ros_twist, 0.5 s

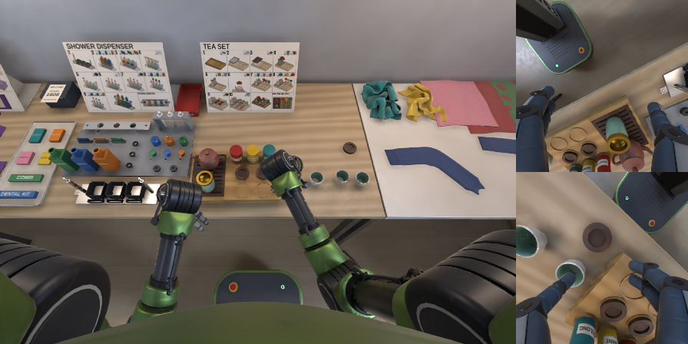R 475 -107 884, 0 0 -100, -69 72 0, 75, tips 0 -47 145, 12 45 146, -12 45 146. L 340 231 967, 0 0 -100, 57 82 0, 126, tips 0 75 145, 12 -74 146, -12 -74 146. Base. Head 0 62. Camera 96 0 1694, 47 0 -88, 0 -100 0

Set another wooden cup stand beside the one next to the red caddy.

right_twist: {linear: {x: -0.029, y: -0.037, z: -0.034}, angular: {x: 0.01, y: 0.00, z: 0.07}}
right_gripper: {position: 0.075}
right_thumb: {thumb_x: 0.000, thumb_y: 0.000, thumb_z: 0.000}
right_index: {index_x: 0.000, index_y: 0.000, index_z: 0.000}
right_middle: {middle_x: 0.000, middle_y: 0.000, middle_z: 0.000}
left_twist: {linear: {x: 0.000, y: -0.001, z: 0.000}, angular: {x: 0.00, y: 0.00, z: 0.00}}
left_gripper: {position: 0.126}
left_thumb: {thumb_x: 0.000, thumb_y: 0.000, thumb_z: 0.000}
left_index: {index_x: 0.000, index_y: 0.000, index_z: 0.000}
left_middle: {middle_x: 0.000, middle_y: 0.000, middle_z: 0.000}
cmd_vel: {linear: {x: 0.000, y: 0.000}, angular: {z: 0.000}}
head: {pan: 0.00, tilt: 0.00}
